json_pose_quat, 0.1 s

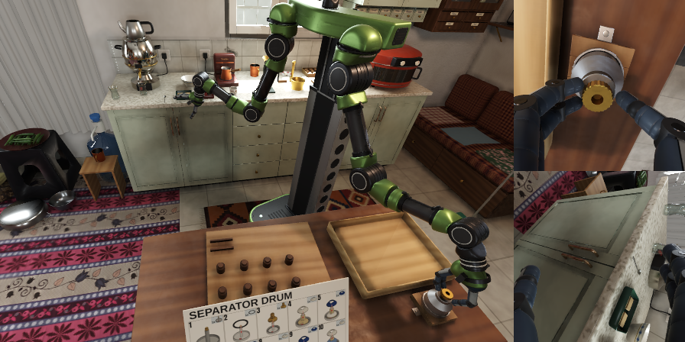R 445 -648 152, 50 -60 -62, 40 -47 79, 126, tips 0 -75 146, 12 74 147, -12 74 147. L 100 845 110, 0 1 -100, 18 98 1, 34, tips 0 26 146, 12 -25 146, -12 -25 147. Base. Camera 862 849 902, -43 -64 -64, -86 51 6
{"right": {"position": [0.445, -0.648, 0.152], "rotation": [0.412, 0.844, 0.310, 0.147], "gripper": 0.126, "thumb": [0.000, -0.075, 0.146], "index": [0.012, 0.074, 0.147], "middle": [-0.012, 0.074, 0.147]}, "left": {"position": [0.100, 0.845, 0.110], "rotation": [0.001, 0.091, 0.996, 0.003], "gripper": 0.034, "thumb": [0.000, 0.026, 0.146], "index": [0.012, -0.025, 0.146], "middle": [-0.012, -0.025, 0.147]}, "base": [0.000, 0.000, 0.000]}

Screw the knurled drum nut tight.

{"right": {"position": [0.445, -0.647, 0.152], "rotation": [0.411, 0.844, 0.311, 0.147]}, "left": {"position": [0.100, 0.844, 0.109], "rotation": [-0.001, 0.094, 0.996, 0.001], "gripper": 0.033, "thumb": [0.000, 0.024, 0.146], "index": [0.012, -0.022, 0.146], "middle": [-0.012, -0.022, 0.147]}}
